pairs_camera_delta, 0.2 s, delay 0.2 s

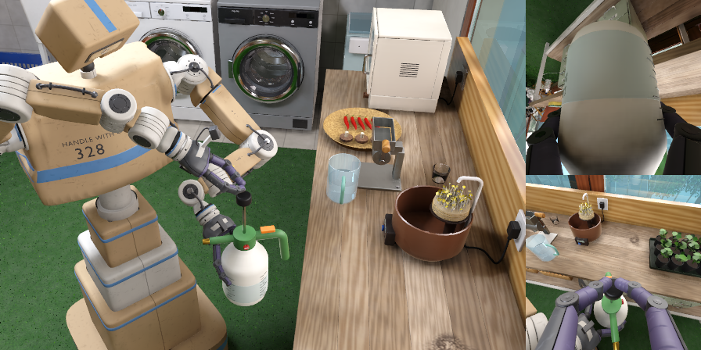R -53 22 1109, 77 50 40, 2 61 -80, 3, tips 0 -10 146, 0 9 147. L -45 234 1275, 60 79 -10, 69 -45 57, 109, tips 0 61 147, 0 -65 147. Camera 1081, -1 -80 -61

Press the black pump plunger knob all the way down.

R: position x=+0 y=+31 z=+22 grip=+1 index index_x=+0 index_y=+0 index_z=+0 | L: position x=-1 y=-2 z=-1 rotation rx=+0.0 ry=+0.0 rz=+0.0 grip=-15 thumb thumb_x=+0 thumb_y=-39 thumb_z=-2 index index_x=+0 index_y=+59 index_z=-4
